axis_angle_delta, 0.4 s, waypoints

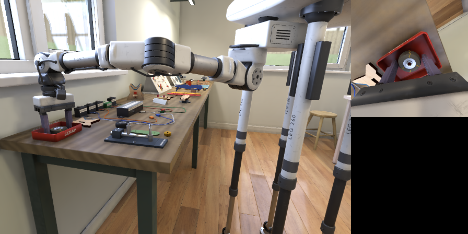R 910 -55 20, 0 1 -100, 72 70 1, 64. Base. Camera 673 672 252, -23 -94 -26, -97 24 2

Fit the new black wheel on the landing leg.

position: -1.7 -0.3 3.5; rotation: -0.01 0.00 -1.00 6.0; gripper: 7.4
base: 0.0 0.0 0.0
